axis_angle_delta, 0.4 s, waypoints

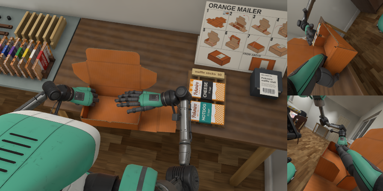R 474 -107 809, -18 44 -88, -4 89 46, 29, tips 55 104 75, 27 144 97, 4 153 102, -18 145 97, -40 123 85. L 502 124 782, 42 9 -90, -8 99 7, 7, tips 16 -40 121, 21 -61 124, 4 -63 124, -12 -61 122, -28 -63 109. Base. Camera -77 -252 1890, 51 11 -85, 20 -98 -1

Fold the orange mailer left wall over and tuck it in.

right position: 0.0 0.0 0.0; rotation: 0.74 0.63 0.24 0.1; gripper: 2.9; thumb: -0.2 0.1 0.0; index: 0.0 0.0 0.0; middle: 0.0 0.0 0.0; ring: 0.0 0.0 0.0; little: 0.0 0.1 -0.1
left position: -0.1 0.5 0.2; rotation: -0.84 -0.01 -0.54 9.8; gripper: 0.0; thumb: 0.1 -1.2 -0.5; index: -0.1 1.2 -0.4; middle: 0.0 0.4 -0.1; ring: 0.0 0.3 0.0; little: 0.0 0.3 0.0
base: 0.0 0.0 0.0
